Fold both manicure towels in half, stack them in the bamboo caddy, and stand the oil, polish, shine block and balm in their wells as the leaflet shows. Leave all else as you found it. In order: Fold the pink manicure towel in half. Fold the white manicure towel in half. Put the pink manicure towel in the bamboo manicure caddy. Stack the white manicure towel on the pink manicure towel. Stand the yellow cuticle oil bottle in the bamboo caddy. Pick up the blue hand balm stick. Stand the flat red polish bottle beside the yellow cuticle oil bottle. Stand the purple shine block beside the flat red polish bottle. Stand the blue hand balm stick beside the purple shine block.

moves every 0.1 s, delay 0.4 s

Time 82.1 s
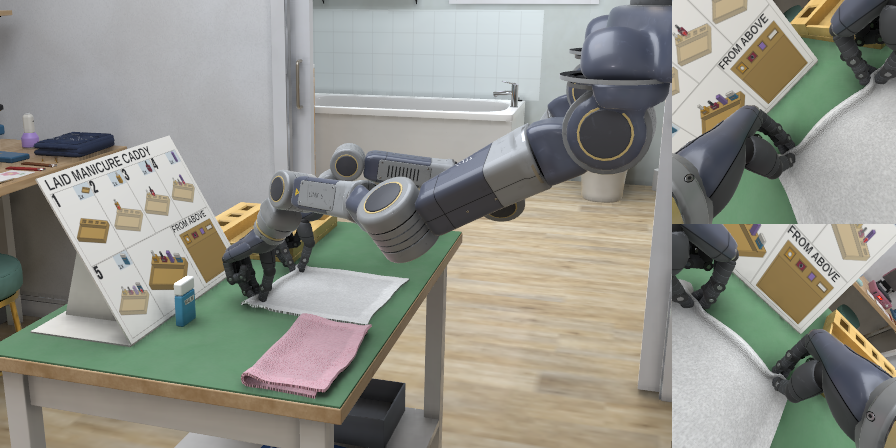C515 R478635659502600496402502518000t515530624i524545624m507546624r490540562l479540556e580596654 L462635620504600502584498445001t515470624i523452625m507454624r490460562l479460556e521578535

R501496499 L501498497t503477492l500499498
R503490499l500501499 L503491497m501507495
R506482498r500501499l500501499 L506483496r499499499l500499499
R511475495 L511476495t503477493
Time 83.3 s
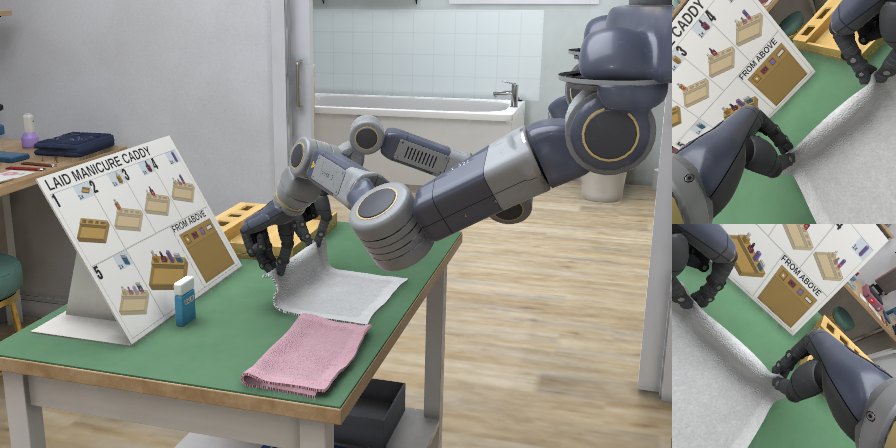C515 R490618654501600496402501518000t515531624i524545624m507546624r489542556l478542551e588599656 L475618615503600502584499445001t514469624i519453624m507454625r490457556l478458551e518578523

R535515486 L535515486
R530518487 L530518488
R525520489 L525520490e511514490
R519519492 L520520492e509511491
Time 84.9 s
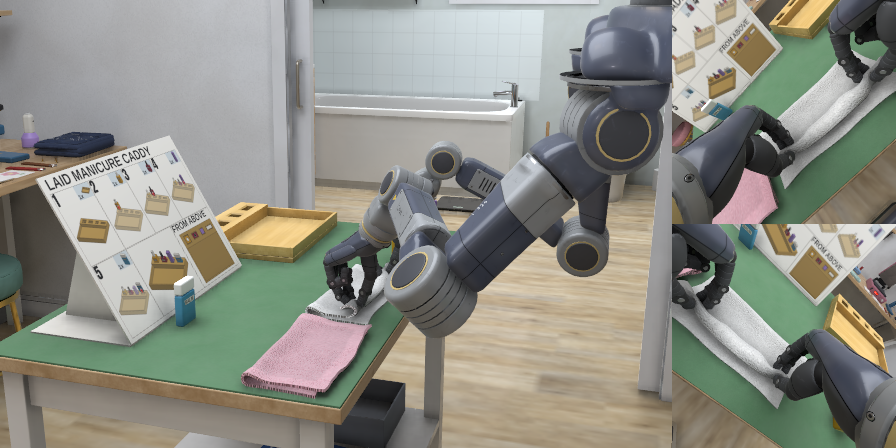C515 R522631641502600496402502518013t515532624i524560626m507561625r490539563l479540556e614616629 L507631602504600502584498445014t515469624i523439626m507439625r490459561l478460556e529594508

Lr500500502l500500501
Rl500499501
Lr500501501
hold
Ll501500501
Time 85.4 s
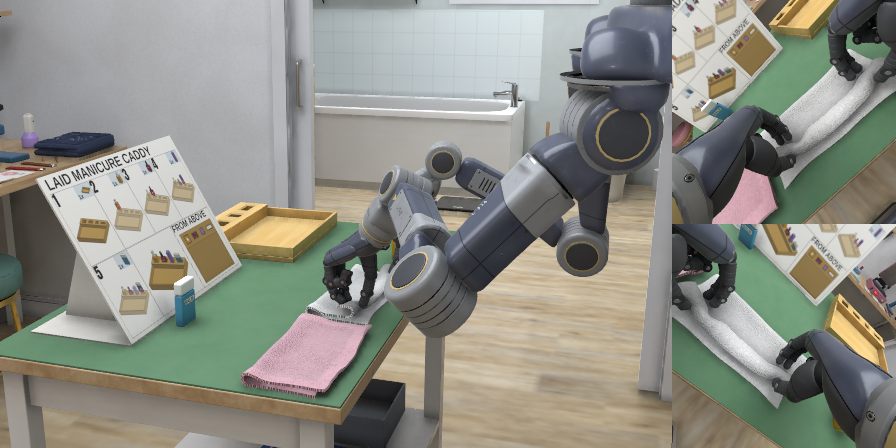C515 R522630641502600496402502518020t515529624i524564626m507565625r490540566l478539559e614616629 L507631602504600502584498445021t515471625i524436625m506435625r490459566l478460559e529594508

Rl501500500
L501500500
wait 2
L500499500
hold
R501499499
R501496499 L501495499
R500491497 L500491497
R495488491 L496488491500499500500
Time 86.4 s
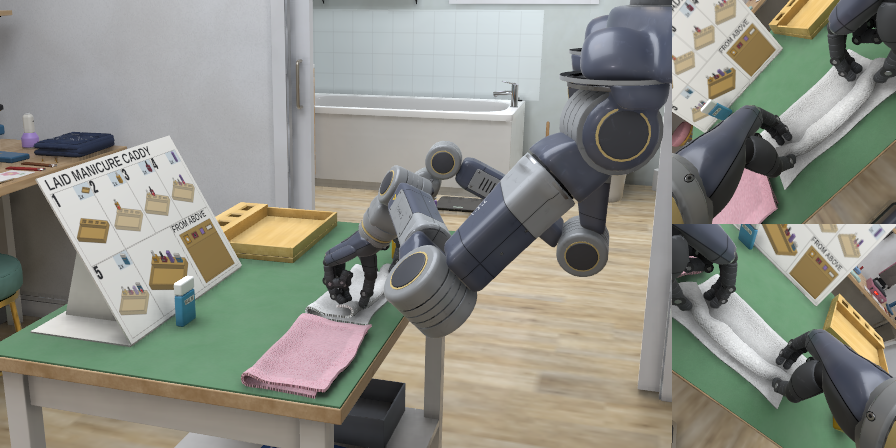C515 R522630641502600496402502518020t515529624i524564626m507565625r490540566l479539559e614616629 L507631602504600502584498445021t515471625i524436625m506435625r490460566l479461560e529594509

R490488484t500496500i500505500m500504500 L490488483t500503499i500496500m500496500
R484490474500499499500t500492500i500508500m500508500e482492523 L484490474t500508499i500492500m500492500e500495479
R478494466e475490523 L479494466499500499500t500507500
R475497461500499499500t500496500e469489518 L476497461499499499500
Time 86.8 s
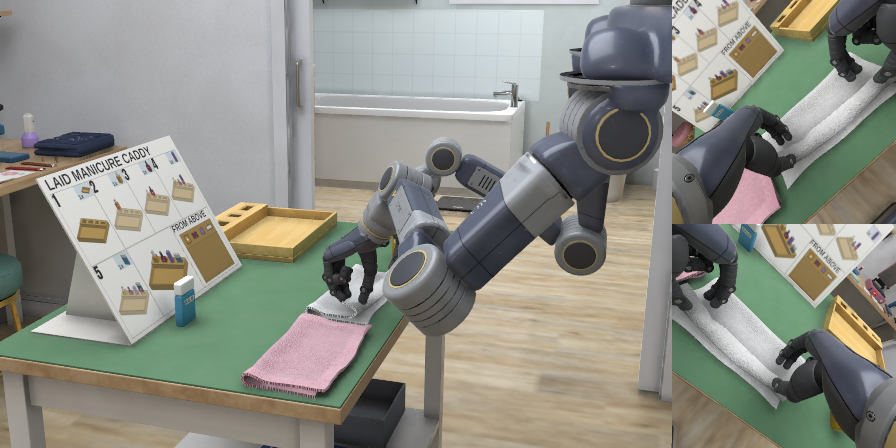C515 R521627640501600496402502518020t515529624i524564626m507565625r490540566l479539559e612616632 L506628601504600502584498446021t515471625i524436625m506435625r490460566l479461560e528593508

R473500459e465488513 L474499458499499499500
R473500458500499499500 L474500457
R473500458 L474500457500499499500
R473500458499499500500 L474500458499499499500
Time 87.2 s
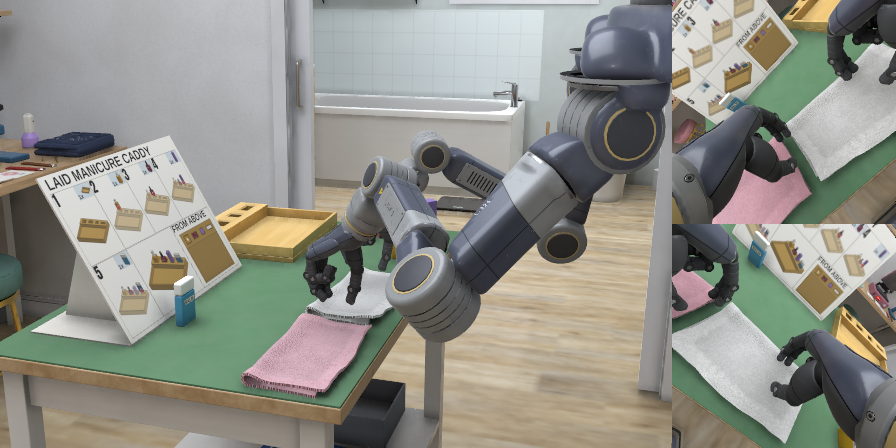C515 R512625626503600496401504517035t515522624i524572626m507572625r490540566l479539559e602612641 L497625587505600501584497447035t515478624i524428625m506428625r490460566l479461560e529592496

R473500458499499499500 L474500458499499499500e507493477
R473500459 L474500458499499499500e506491478
R473500459 L474500458499499499500
R476500463499499500500 L477500463
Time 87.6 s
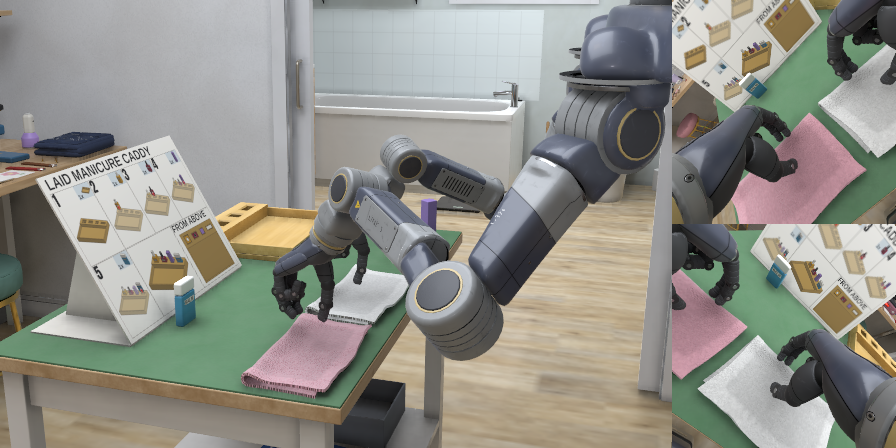C515 R499625608505600496401505515036t515521624i524572626m507572625r490540566l479539559e585606642 L485625568506600500585495448036t515479625i524428625m506428625r490460566l479461560e535592484

R480500469 L481500469500499499500
R486500479500500500500 L487499478
R492500487500500500500 L492498486
R497499494 L497499494
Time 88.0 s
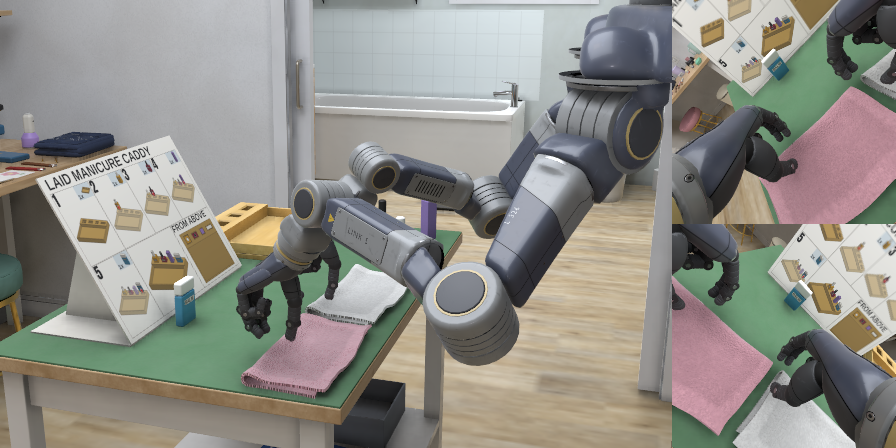C515 R487625590507600495401507514036t515521624i524572626m507572625r490540566l479539559e568598636 L473626551508600499586493449036t515479625i524428625m506428625r490460566l479461560e538589476

hold
L501500501499500500500
R502500501
hold
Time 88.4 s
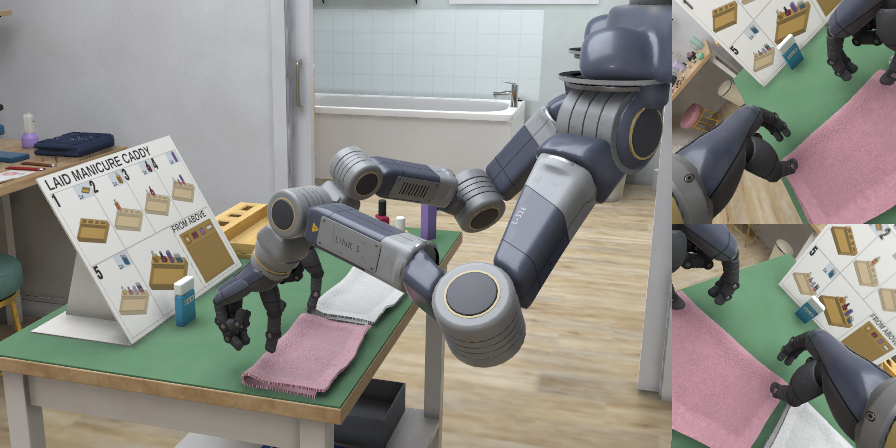C515 R482626583507600495401508514036t515521624i524572626m507572625r490540566l479539559e563595631 L469626544509600500586493449036t515479625i524428625m506428625r490460566l479461560e539588473

hold
R501500502 L502499501
R501500503 L502499502
L502499502
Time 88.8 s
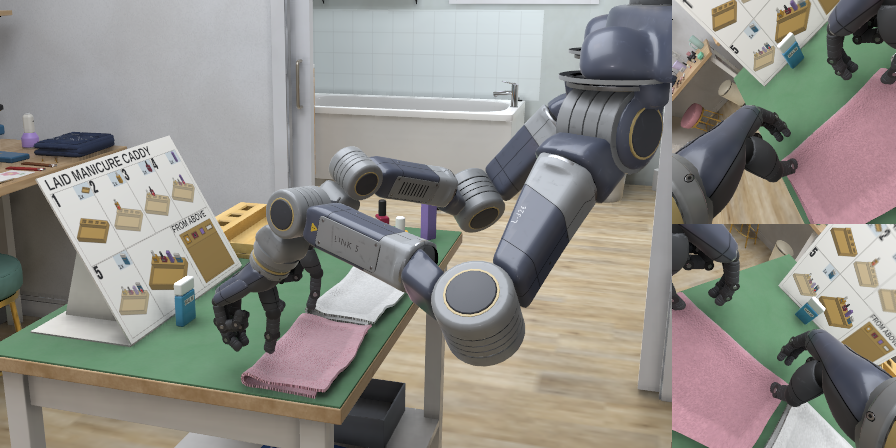C515 R482626583507600495401508514036t515521624i524572626m507572625r490540566l479539559e563595631 L469626544509600499586492449036t515479625i524428625m506428625r490460566l479461560e538588474

hold
hold
hold
R503503500 L502502500
R504507499 L503507499500501500500e502501498
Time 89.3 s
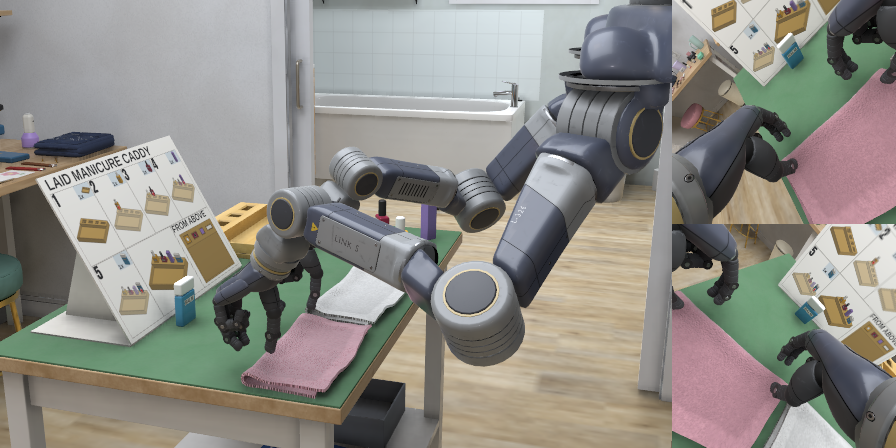C515 R482626584507600495401508514036t515521624i524572626m507572625r490540566l479539559e563595631 L469626544509600499586492449036t515479625i524428625m506428625r490460566l479461560e538588474

R504512499e503502502 L504513499e504503499
R503515500500501500500 L503516499
R502515501 L502515500
R502512500 L501511500
R501507500 L501507500
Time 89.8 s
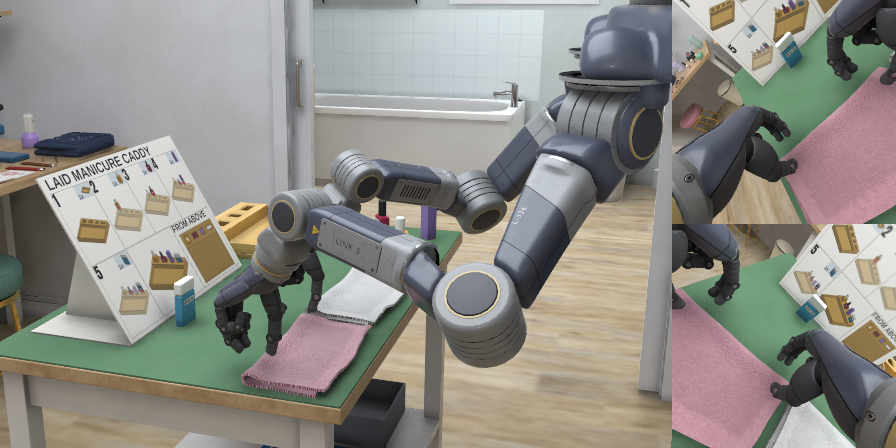C515 R483628583507600495401508514036t515521624i524572626m507572625r490540566l479539559e564596632 L469628544509600499585492448036t515479625i524428625m506427625r490460566l479461560e539589473

R501504500 L502504500
hold
hold
R501501501t500504500i500495500m500496500 Lt500495500i500504500m500504500
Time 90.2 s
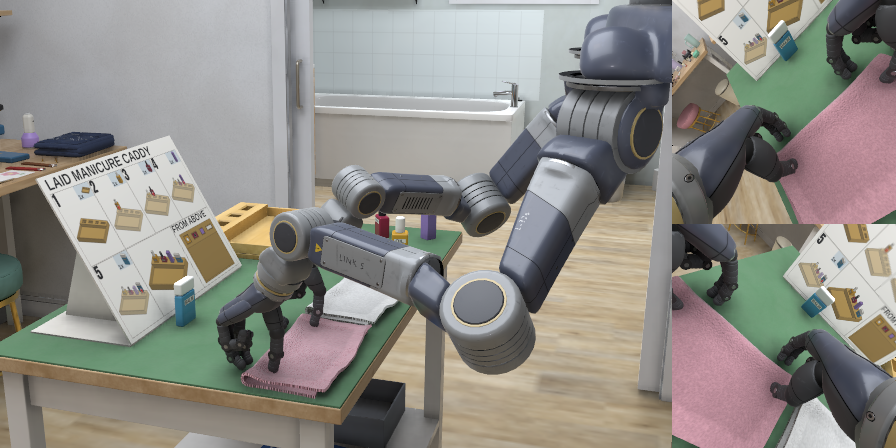C515 R483634583507600495401508515036t515521624i524572626m507572625r490540566l479539559e566597631 L470634543509600499585492448036t515479625i524428625m506427625r490460566l479461560e541591474

Rt500505500m500495500 Lt500494500i500505500m500505500
Ri500494500m500495500 Li500505500m500505500
Rt500505500i500494500m500495500 Lt500494500i500505500m500505500
Rt500505500i500494500m500495500 Lt500499499i500505500m500505500
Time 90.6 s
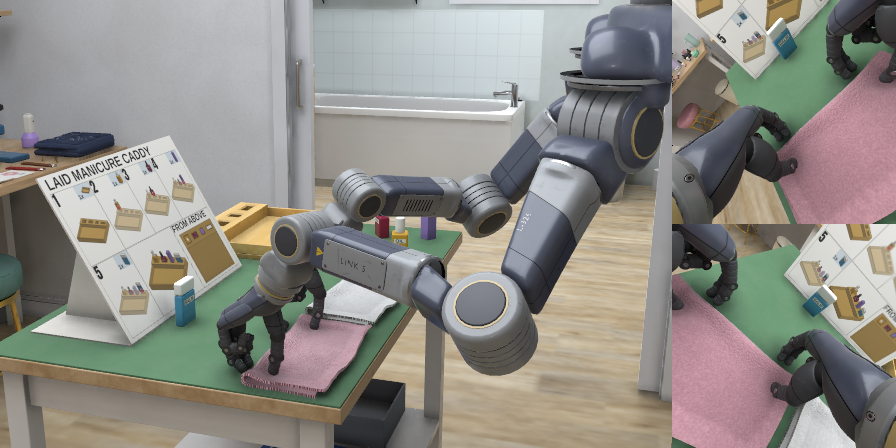C515 R483635583507600495401508515035t515522624i524571626m507572625r490540566l479539559e566597631 L470635543509600499585492448034t515478624i524429625m506428625r490460566l479461560e541591474

Rt501506500i500494500m500495500 Lt500499499i500505500m500505500
Rt501502500i500494500m500495500 L500502501i500505500m500505500
Ri500494500m500495500 Lt500499500i500505500m500505500
Ri500494500m500495500 Li500505500m500505500
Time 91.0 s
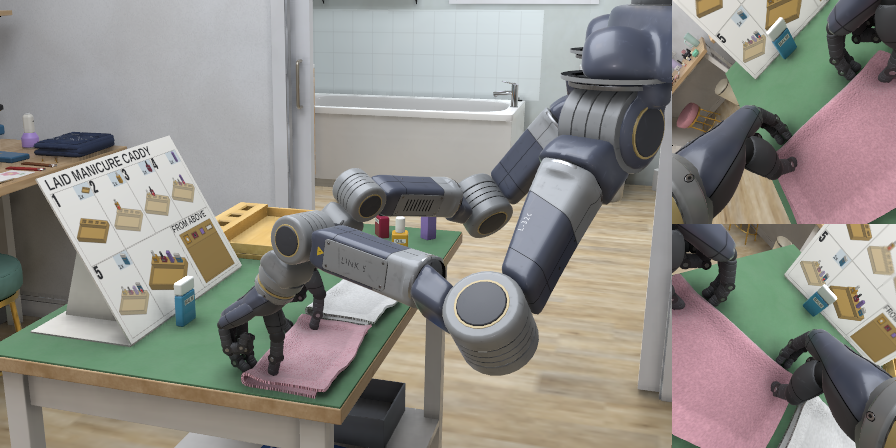C515 R484634583507600495401508515026t514523625i524563626m507565625r490540566l479539559e566597631 L470634543509600499585492448026t515476625i524436625m506435625r490460566l479461560e541591474

Ri500493500m500495500 Li500506500m500505500
Ri500493499m500495500 Li500506500m500505500
Ri499492498m500494500 Li500506500m500505500
Rm500494499 Li499507499m500506500
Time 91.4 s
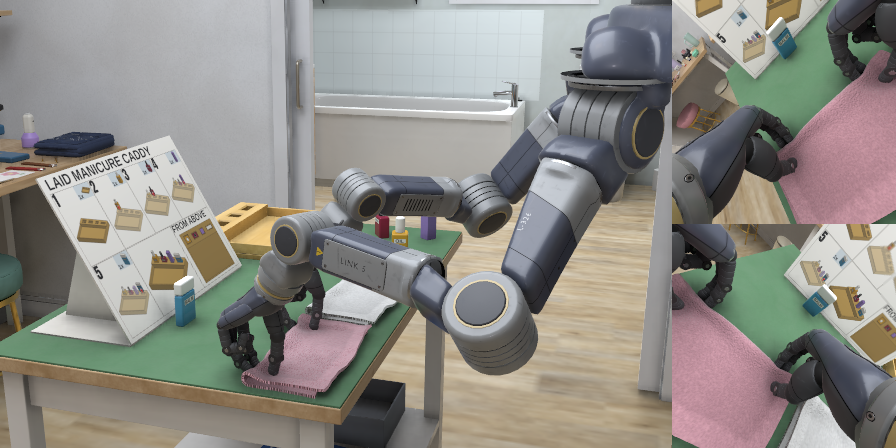C515 R484634583507600495401508515019t515523625i524556626m507558625r490540566l479539559e566597631 L470635543509600499585492448021t515478624i524441626m506442625r490460566l479461560e541591474

Rm500494500 Li499508498m500506500
Rt500510498i499498499m500498499 Lm500506499
Rt501519496i498494497m499495497r500500498l500500499 Lt501488498i498505498m500504497r500500499l500500499
Rt502526493i497490496m499492495r500500497l500500497 Lt502479496i497508497m499506496r500500497l500500497
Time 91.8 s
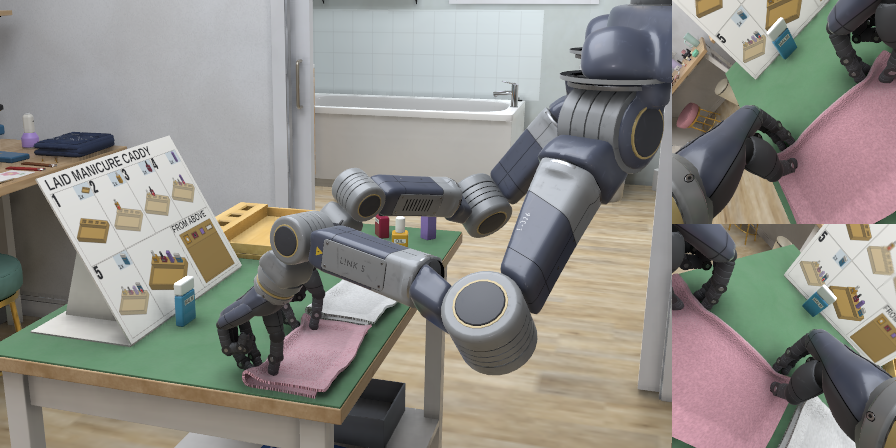C515 R483634583507600495401508515013t515522625i524549625m507551625r490540566l479539559e566597631 L470634543509600499585492448016t515478625i525447626m506447626r490460566l479461560e541591474

Rt502524493i497490496m499492496r500500497 Lt502473493i497510496m499508495
Rm499491495r500500497l501501497 Lt502476493i497510496m499507496r500500497l501500497
Rt502522493i495490496m498490495r500500497 Lt502477493m499508496r500500497
Rt502523493m497489495r500500497l501501498 Lm498509496r500500497l501500498
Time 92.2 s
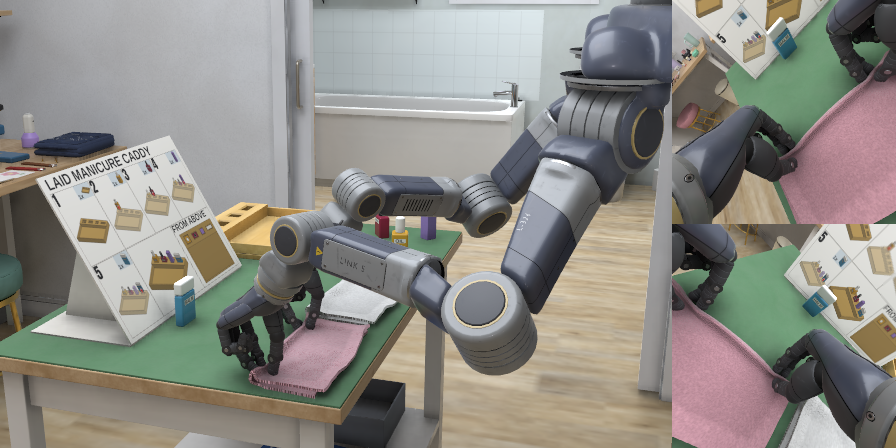C515 R483634583507600495401508515003t515530624i524548625m507549624r490540564l479539558e566597631 L470635543509600499585492448005t515473624i523453625m506454624r490460565l479460558e541591474

Rr500500497l500500498 Lt502477493i497510496m498510496r500500497l500500498
Rt503523492m497489494l500500498 Lt502476492r500500497l500500498
Ri499489495m498488494r500501497l500500498 L501501501l500500498
R502497501l500501498 L501497501i495508496r500499498l500499498
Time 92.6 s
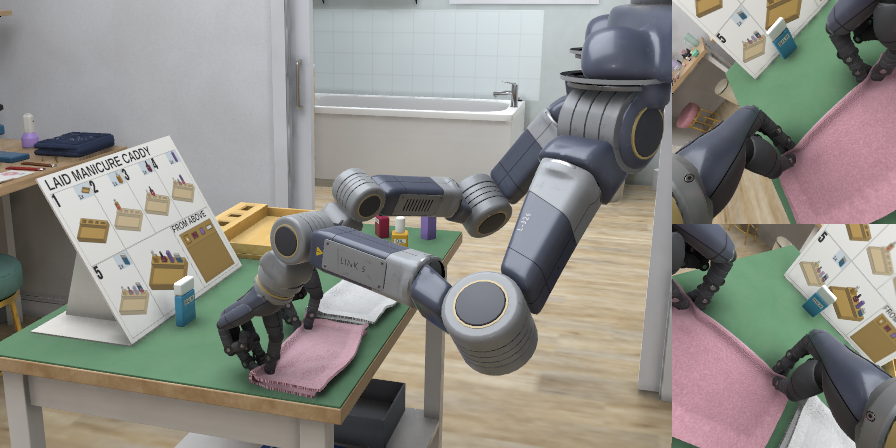C515 R483634583507600495401508515001t515531624i521547624m508549625r490540561l479540555e566597631 L470635543509600499585492448002t515471624i523453624m507454624r490460561l479460555e541591474

R502491501 L502491501501500501500t502475492
R503481501500500501500t502524492i497491496r499501499 L503480500501500502500m498509494l500499499
R504470500500500503500l500501499 L503470499501500502500r499499499l500499499
R503461500500500503500i496493497r500501499 L503461499501500502500e492486492
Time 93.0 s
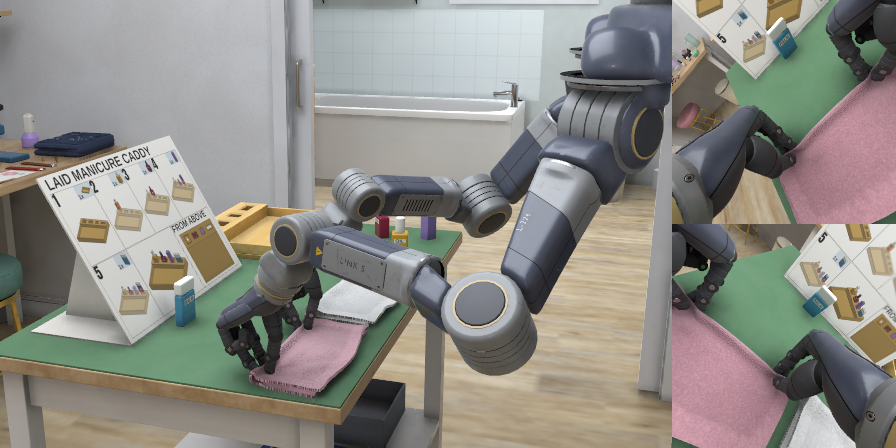C515 R483634583507600495401508515001t515531625i523545624m507548626r490541557l479541552e566597631 L470634543509600499585492448001t515471624i525455624m507454625r490460558l479460553e541591474

R503457501501500503500r500502499 L503457500501500503500r500499499e490483492
R503456501501500503500 L503456501501500503500r500498499e490483494
R503458504500500502500i497490496 L503458504501500502500e488484497
R503463513500499502500 L503463513501500501500e483484503
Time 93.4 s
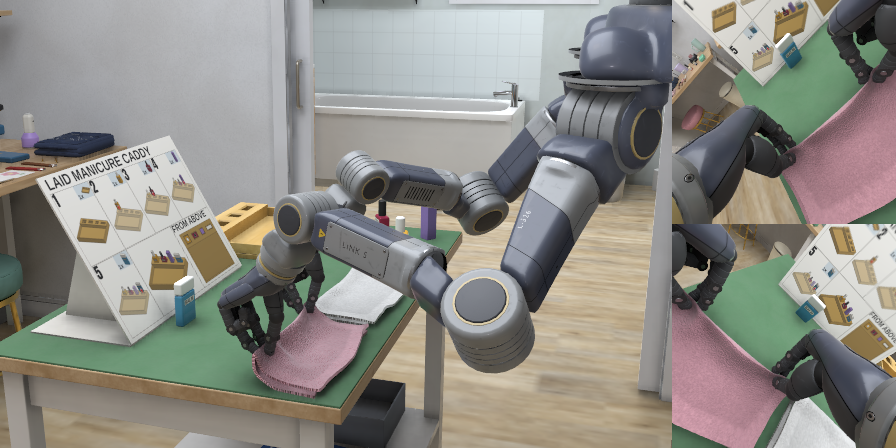C515 R484622583504600495401505515001t515531625i524545624m507548626r490542556l478542551e564595632 L471622543506600501585495448001t515470624i525453625m505454625r490459557l478459551e540588472

R502469523 L503469523501500501500e479485510
R501477536500498501500 L503477535501499501500e475486519
R501483546 L503483545500498501500e472486527
R501486551500498500500 L502486550500498500500e471486534
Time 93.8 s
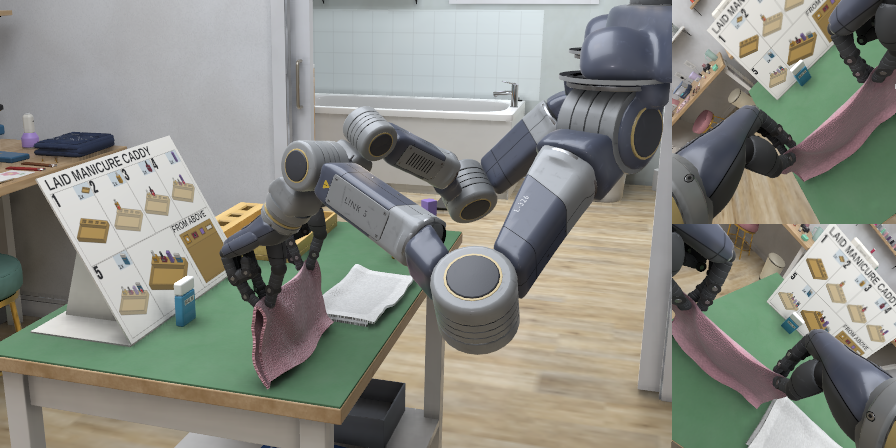C515 R485604585500600496401501515001t515531625i523547625m507548626r490543556l478542551e559590634 L471605545503600503586499449001t515470624i525453625m505454625r490457556l478458551e534580470

R501487553500498500500 L502488552500498500500e473486539
R500489553500498500500 L503489552500498500500e476486541
R500488552500498500500 L503488552500498501500e479484543
R501489547501498500500 L502489547500498501500e483485541
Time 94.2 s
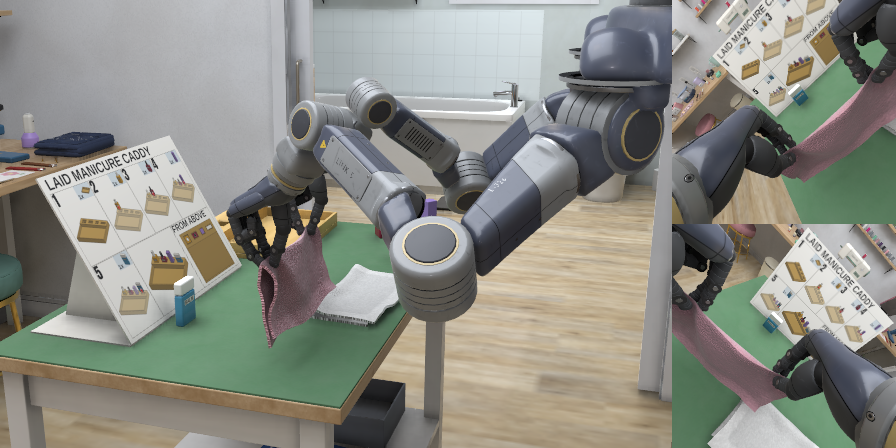C515 R485596604500600496401500512001t515532625i523547625m507548626r490543556l478542551e562589643 L472596564502600503587500450001t515470624i525453625m505454625r490457556l478458551e523574482

R501491541501498500500 L502490540e488487536
R501493529 L502493528501499500500
R501495518 L502496517
R501498508500500500500 L501498507
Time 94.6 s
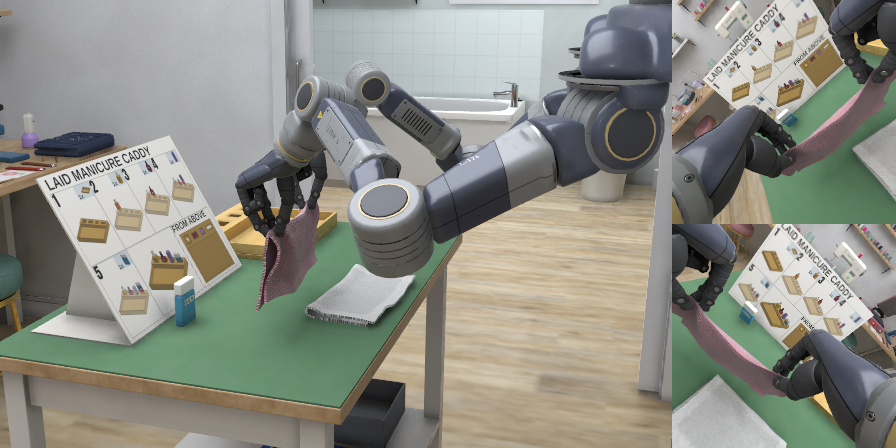C515 R485591626500600496400500509001t515532625i523547625m507548626r490543556l478542551e568587653 L473592586502600503588500453001t515469624i525453625m505454625r490457556l478458551e514567500

hold
hold
hold
hold
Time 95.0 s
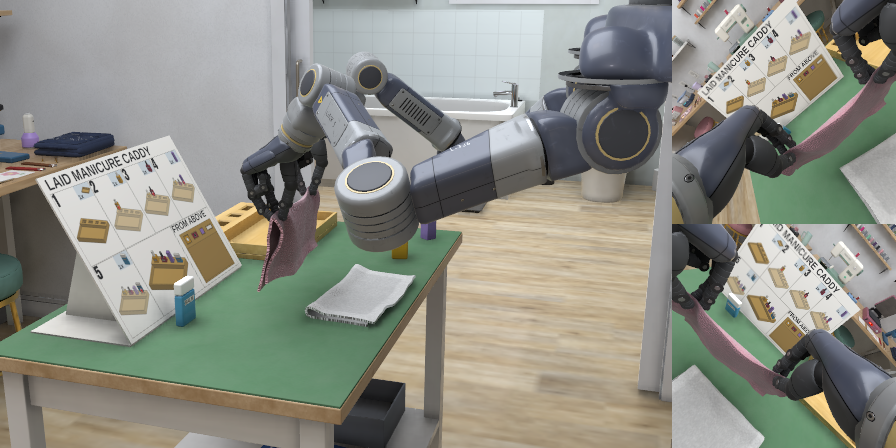C515 R485589636500600496400500508001t515532625i523547625m507548626r490543556l478542551e570586656 L473590595502600503589500454001t515469624i525453625m505454625r490457556l478458551e512565508

hold
R501499498
L501500498
hold
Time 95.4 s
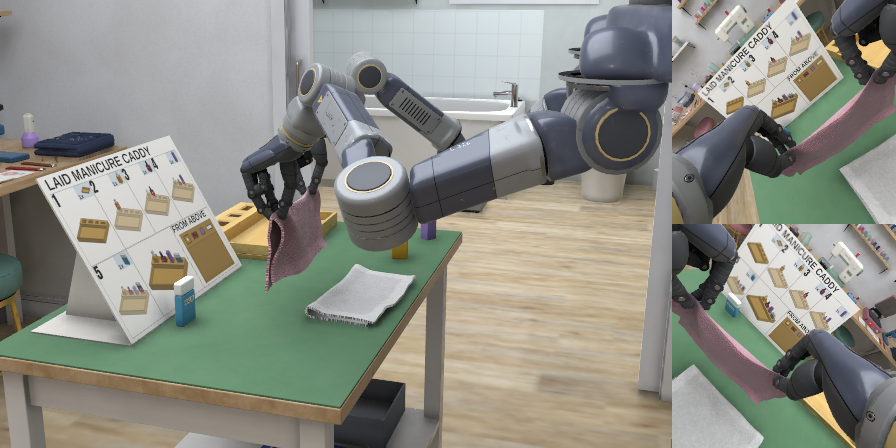C515 R485589636500600496400500508001t515532625i523547625m507548626r490543556l478542551e569586656 L473590595502600504589500454001t515469624i525453625m505454625r490457556l478458551e512565508

hold
hold
B500499500
B502493500
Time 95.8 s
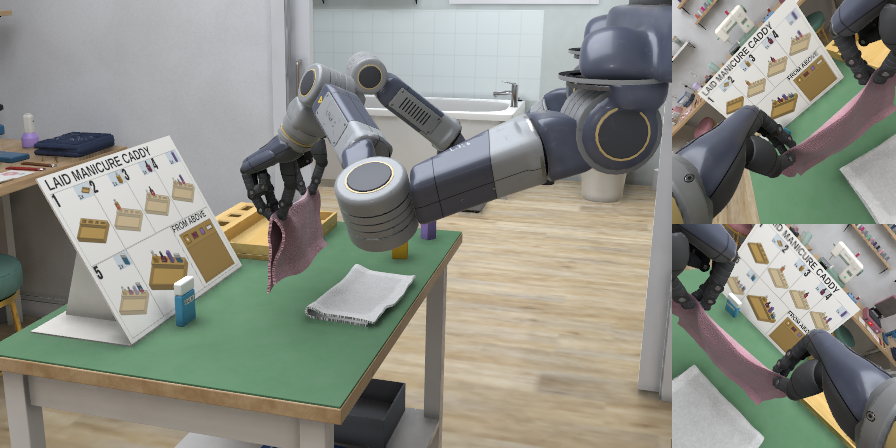C515 R485589635500600496400500508001t515532625i523547625m507548626r490543556l478542551e569586656 L473590595502600504589500454001t515469624i525453625m505454625r490457556l478458551e512565508

B504483499
B507472498
L501500504 B509462497
B511454497
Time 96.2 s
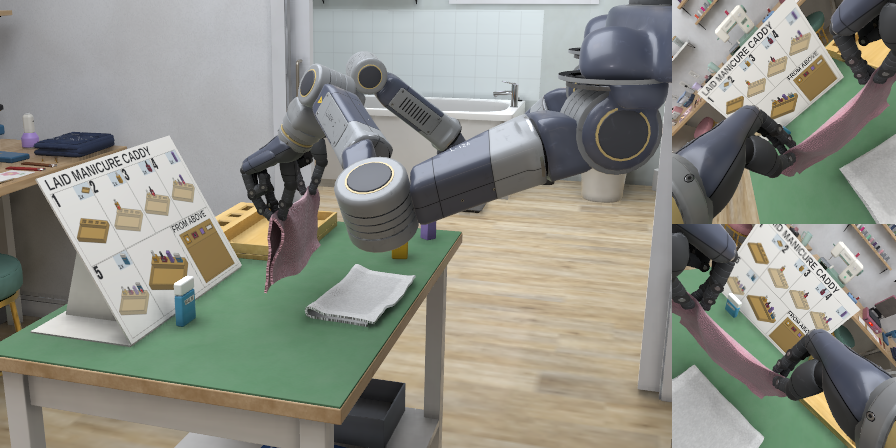C515 R485589636500600496400500508001t515532625i523547625m507548626r490543556l478542551e569586657 L473590595502600504589500454001t515469624i525453625m505454625r490457556l478458551e512565509

B512448496
B513443496
R501499499 B514439496
B515436496
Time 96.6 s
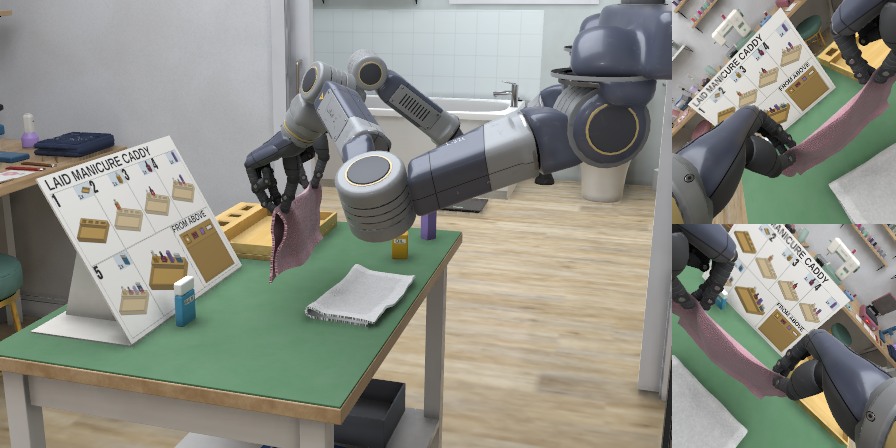C515 R486589653500600496400500509001t515532625i523547625m507548626r490543556l478542551e571586673 L474590613502600504588500453001t515469624i525453625m505454625r490457556l478458551e513565526

B516435495
B515436495
B514439496
B513443496
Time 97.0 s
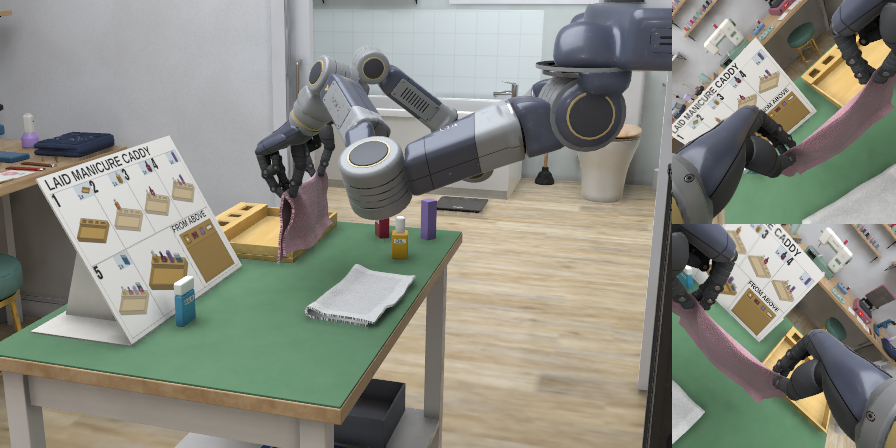C515 R489589682500600496400500510001t515532625i523547625m507548626r490543556l478542551e574586701 L477590642502600504588500452001t515469624i525453625m505454625r490457556l478458551e514565554

B512448497
B511455497
B509464498
B507473498
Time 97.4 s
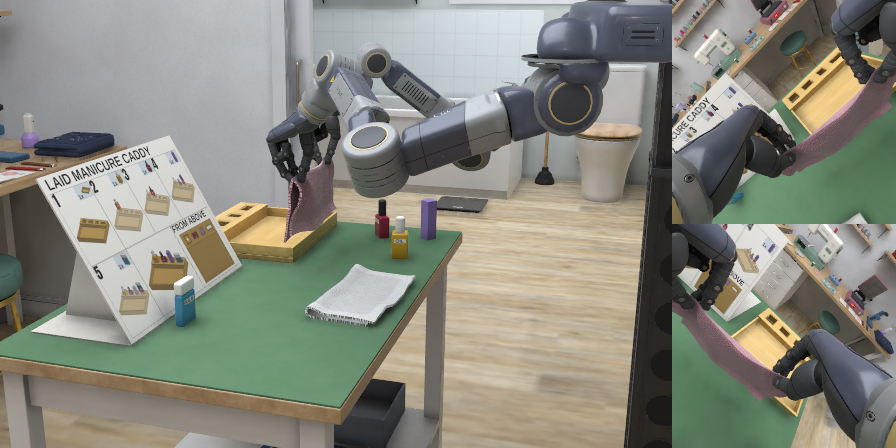C515 R493589712500600496401500511001t515532625i523547625m507548626r490543556l478542551e578586729 L480590672502600503587500451001t515469624i525453625m505454625r490457556l478458551e516565583

B504483499
B502493499
hold
hold
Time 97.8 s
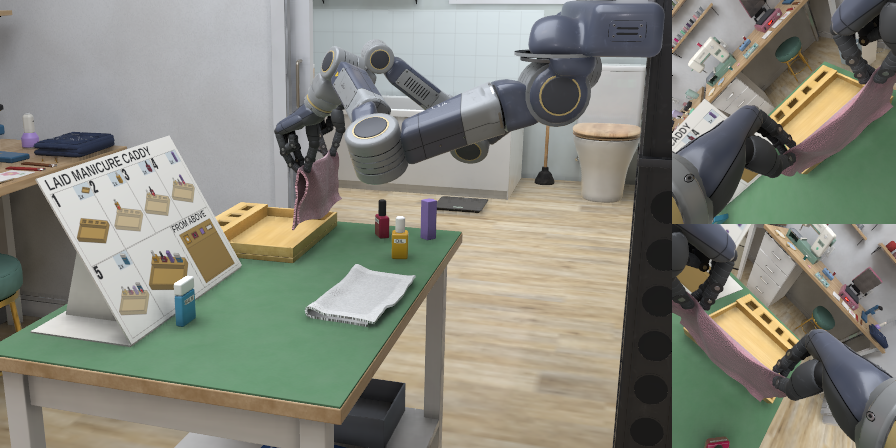C515 R495590730500600496401500512001t515532625i523547625m507548626r490543556l478542551e580586747 L482590690502600503587500450001t515469624i525453625m505454625r490457556l478458551e517565601

hold
hold
hold
hold
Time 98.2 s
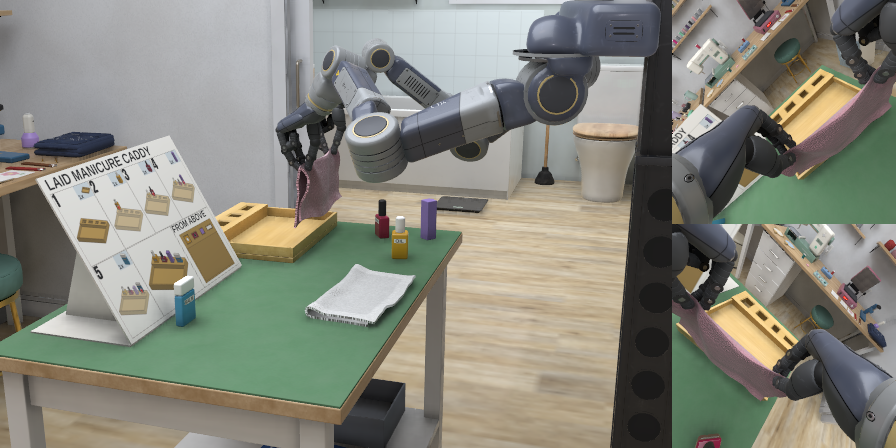C515 R495589731500600496401500512001t515532625i523547625m507548626r490543556l478542551e581586749 L482590691502600504587500450001t515469624i525453625m505454625r490457556l478458551e517565603

hold
hold
R501504498 L501504498
R500509498 L501509498
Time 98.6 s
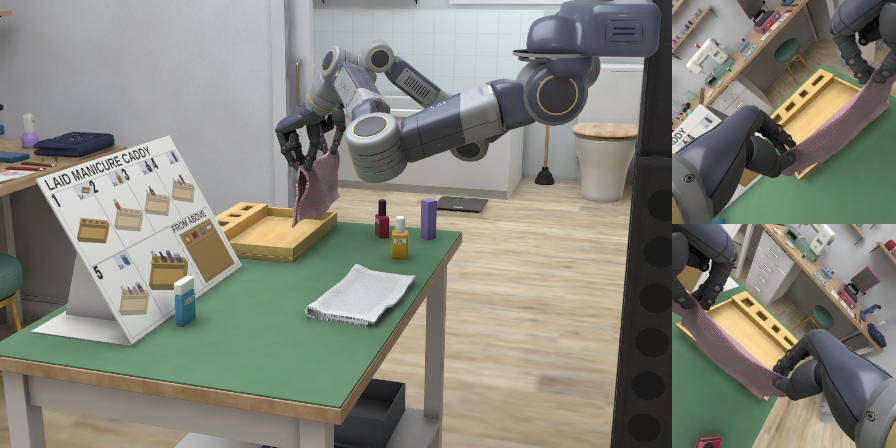C515 R495589732500600496401500512001t515532625i523547625m507548626r490543556l478542551e581586749 L482590692502600503587500450001t515469624i525453625m505454625r490457556l478458551e517565603

R499516498 L499516498
R497522499 L497522498
R493527500500500501500 L493526499
R489527502 L489526501
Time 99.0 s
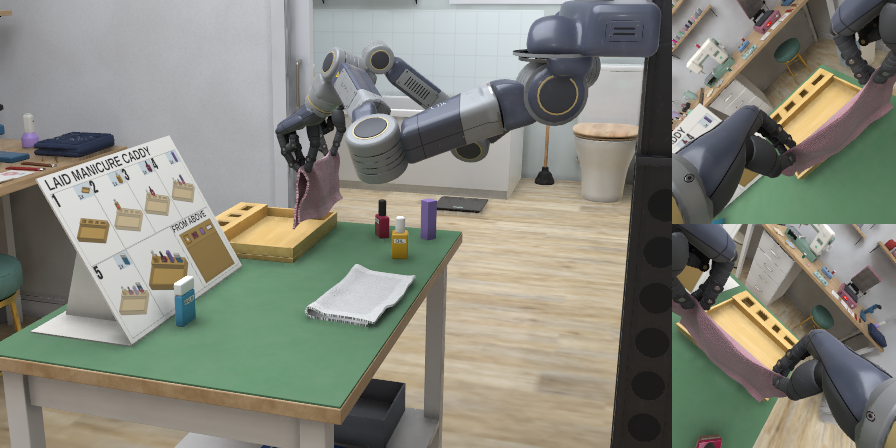C515 R495591731500600496401500512001t515532625i523547625m507548626r490543556l478542551e581587748 L482592691502600504587500450001t515469624i525453625m505454625r490457556l478458551e518566603

R484524504500500501500 L484524504500500501500
R480520506500500502500 L480520506501500502500e501503507
R477517507 L477517507501500502500e500500509
R477515507501500502500 L476516507501500502500e500500511
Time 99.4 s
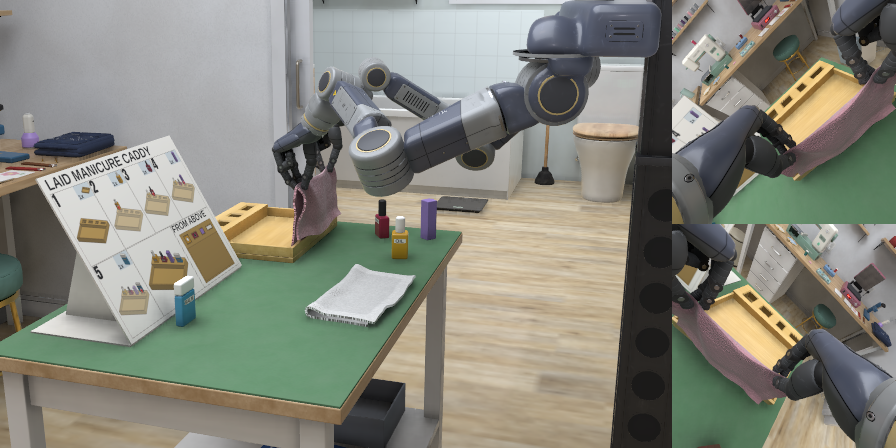C515 R492602732499600496401500512001t515532625i523547625m507548626r490543556l478542551e584591746 L479603692502600503587500450001t515469624i525453625m505454625r490457556l478458551e520572602

R478515507501500503500 L477516507502500502500e500501512
R479515507500500503500 L479516506502500502500
R479516507500500503500 L480516506501500503500
R480517506501500503500 L481516506501500503500
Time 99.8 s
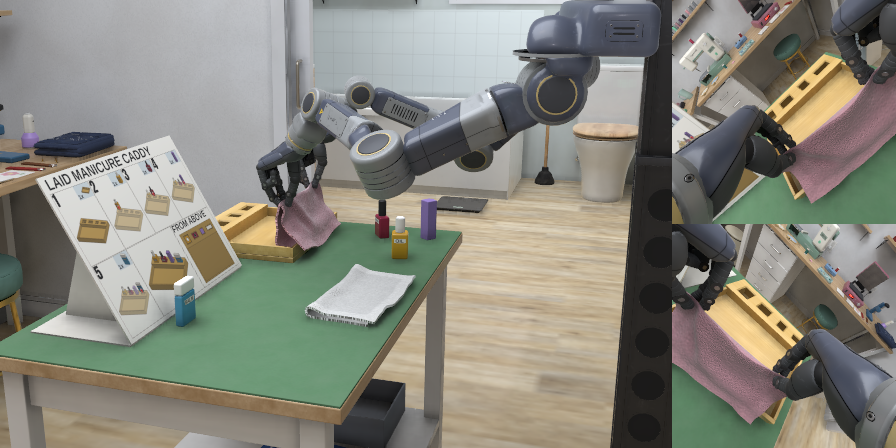C515 R482611735497600496401498512001t515532625i523547625m507548626r490543556l478542551e581590744 L469611695500600504587502450001t515469624i525453625m505454625r490457556l478458551e520572606

R481517506501500503500 L481516506502500503500
R482516506500500503500 L481516506
R483514506500500503500 L483515505501500502500
R486512504 L486512504501500502500
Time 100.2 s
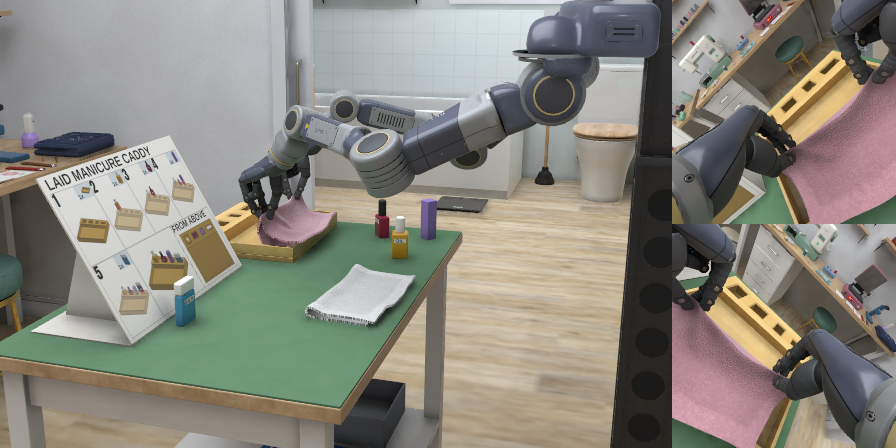C515 R472619738494600497401494512001t515532625i523547625m507548626r490543556l478542551e577589742 L459619698497600506586506450001t515469624i525453625m505454625r490457556l478458551e520573612

R490508503501500502500 L490508502501499502500
R494505502 L494504501
Rt502518494i498496498m499494495r500499502l500499501 L498501501t501482495i497505498m500504496r500501502l500500501
Rt501508498i501509502m499505498r500499504l501498505 Lt500492498i500494501m501493499r500501504l501502505
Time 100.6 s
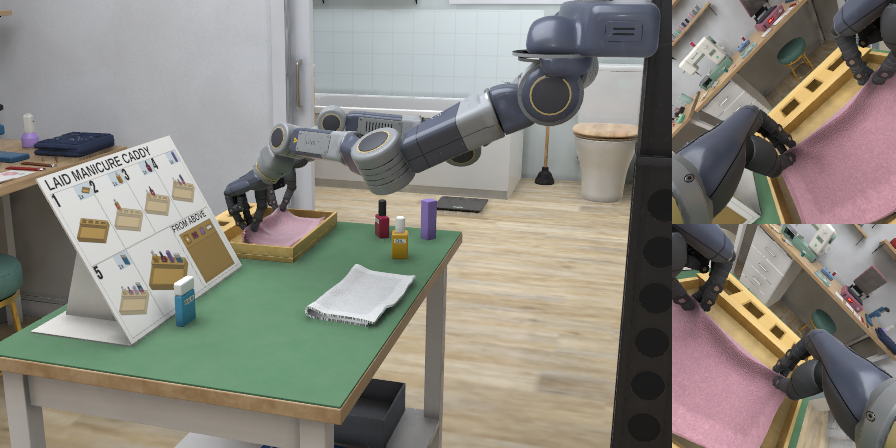C515 R464625741491600497401491512001t515532625i523547625m507548626r490543556l478542551e573586739 L451626701495600508586509450001t515469624i525453625m505453625r490457556l478458551e521573618

Rt500500499i501513501m499513499r500497507l501497506 Lt500499500i500488500m501486500r500502508l500501505
Rt500498500i500515501m499513500r500498507l501498506 Lt499501500i500486501m500486500l500501503
Rt499496501i499510499m500510500r500499505 Li499488499m500490500r500501505l500500502
Ri500503499m500503500r500500502l500500503 Li499495499m500497500l500500502
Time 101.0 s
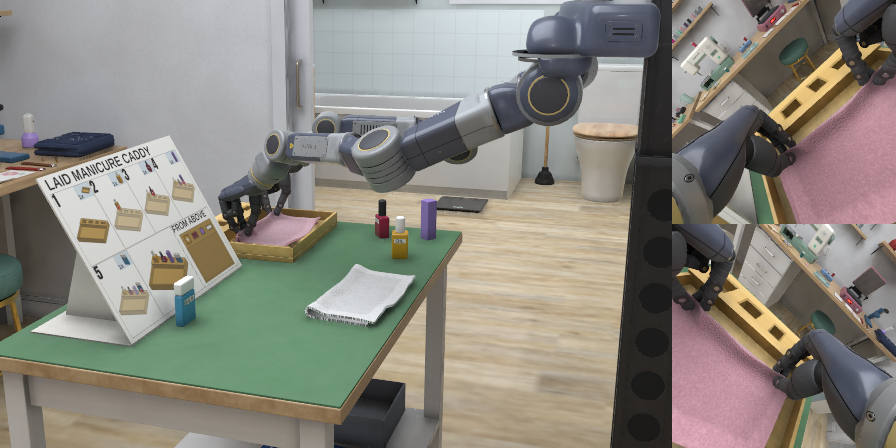C515 R462627742490599497401490511002t515533624i524551626m507551626r490542558l478541552e572585739 L449627702493599508586510451003t515468624i525450626m506450625r490458558l478459553e522573620

Rr500500502 Li499500499
Rr500500501 Lr500500501l500500502
Rt500501500i500499500
hold
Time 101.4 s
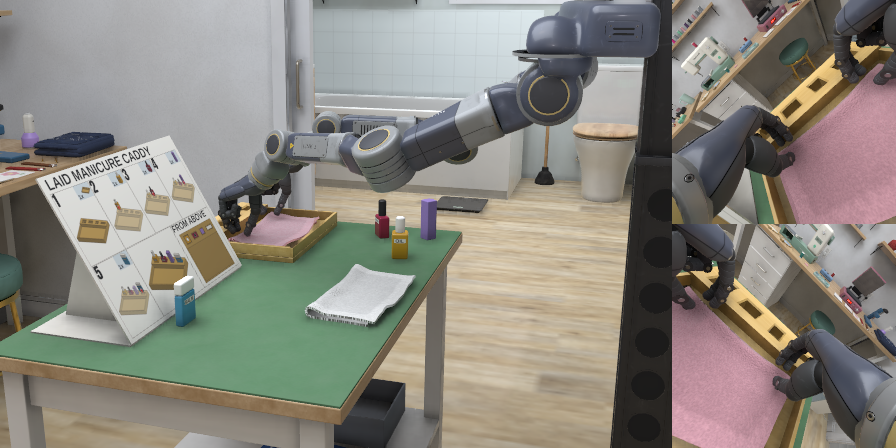C515 R462627742490599497401490512018t515531625i523564625m506564625r490540565l479539559e572585739 L449627701493599508586510451017t515469624i524436625m506437625r490460565l478460557e522573620

Ll501501501
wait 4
L502499499
hold
hold
hold
R501494499 L502494500
R502489498 L502488499
R504483494 L503483494
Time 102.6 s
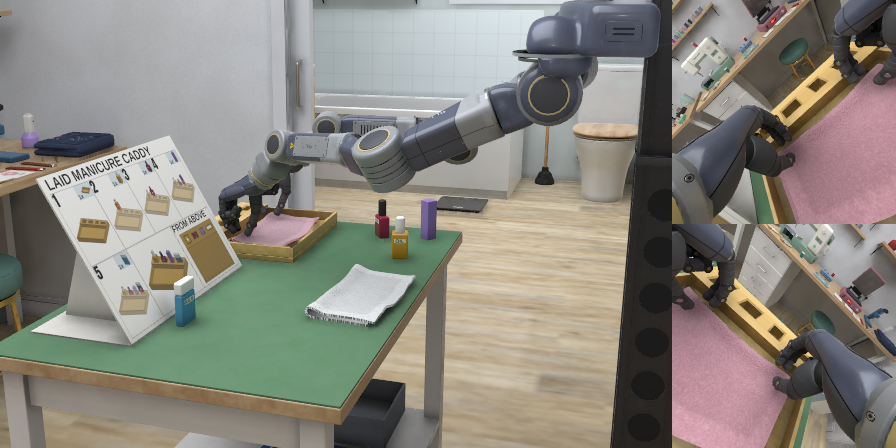C515 R462627741490599497401490512016t515531625i524562625m506563625r490540566l479539560e572585739 L449627701493599508586510451017t515469624i523437625m506437625r490460566l479461560e522573620

R506481489500501500500t500496500i500504500m500504500 L506481488500501500500t500505500i500495500m500495500e496496484
R511484478500501499500t500490500i500510500m500509500e503501502 L511483479500501499500t500510500i500490500m500490500e497499475
R516489468500501498500 L515489469499501498500e500505467
R520496460499501497500m500505500 L518497460499501498500i500495501e504511460
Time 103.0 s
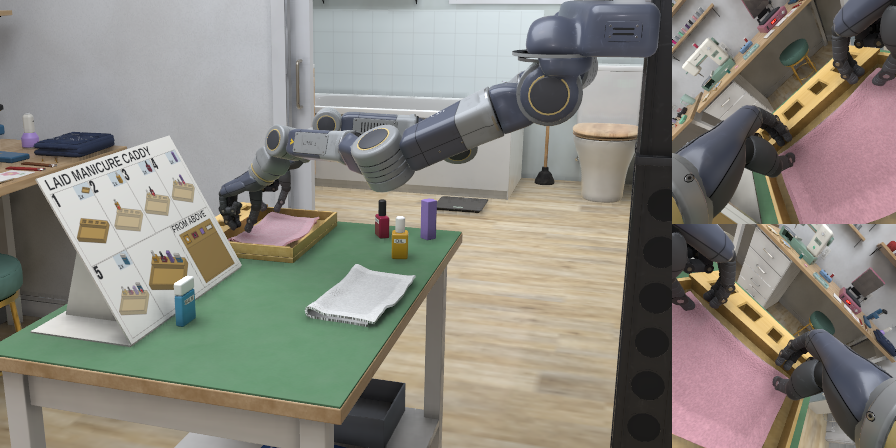C515 R463623740489599497401490512016t515531625i524562625m506563625r490540566l479539560e572585739 L450623701493599508586510451017t515469624i523437625m506437625r490460566l479461560e521573618

R523501454499501497500 L521501455499501497500
R524504451500500497500 L522504452498501497500
R523504451500500497500 L522505452498501497500
R523504452499501497500 L522505453499501497500
